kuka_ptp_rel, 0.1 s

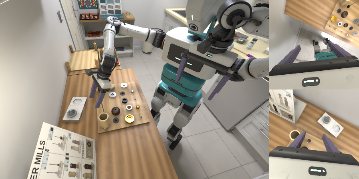R joints 112 44 -117 98 -101 66 70, 590 -265 154, 43 -11 -90, -23 -97 0, 78. L joints 145 34 -106 102 137 -98 65, 345 140 382, 0 0 -100, 0 -100 0, 128. Torso joints 394. Base. Camera 774 202 719, -53 -46 -71, -69 73 4

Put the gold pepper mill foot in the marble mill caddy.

R: PTP_REL {A1 0.20, A2 -1.06, A3 0.45, A4 2.85, A5 -0.11, A6 0.81, A7 2.59}
